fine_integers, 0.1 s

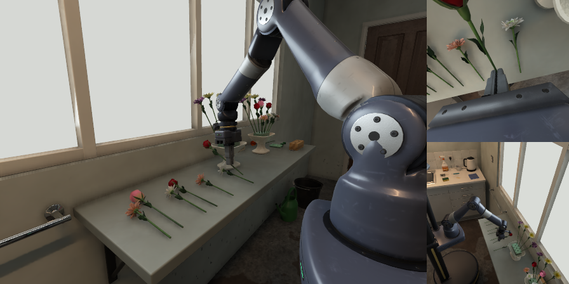R 426 -333 89, -10 9 -99, -32 -95 -6, 3. Base. Camera 205 390 324, 36 -91 -21, -93 -37 0
42632,-33253,8901,-30207,4895,1757,293,0,0,0

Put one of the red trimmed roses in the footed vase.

42473,-36706,10812,-30265,5089,-846,482,-2,-4,0
